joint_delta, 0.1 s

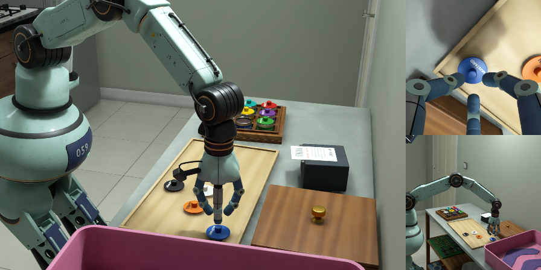R joints 28 50 67 5 55 -133, 545 -296 867, 1 0 -100, -22 98 -1, 27, tips 0 -22 146, 19 11 146, -19 11 146. Torso joints 271. Base. Camera 765 -1198 1484, -25 87 -42, 96 27 0

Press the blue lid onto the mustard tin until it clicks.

R499499502499497501501t500499500i500500500m500501500
